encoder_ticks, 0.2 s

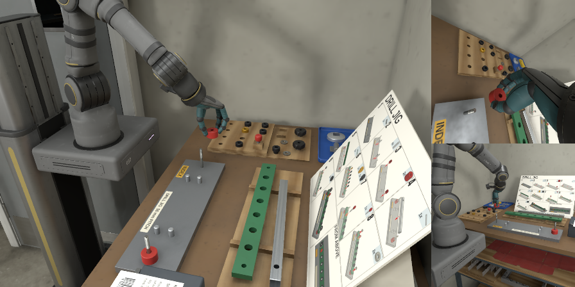R joints 28 3 11 125 49 45 -96, 427 -9 130, 1 0 -100, 70 71 0, 25, tips 13 19 104, 20 57 105, 5 57 105. Torso joints 519. Base. Camera 666 -793 534, -25 84 -48, 96 26 -4
2372,2081,2177,3465,2601,2556,957,25,13,19,104,20,57,105,5,57,105,519,0,0,2048

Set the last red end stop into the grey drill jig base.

2398,2066,2153,3515,2611,2584,872,10,14,30,102,20,52,104,6,51,103,519,0,0,2048
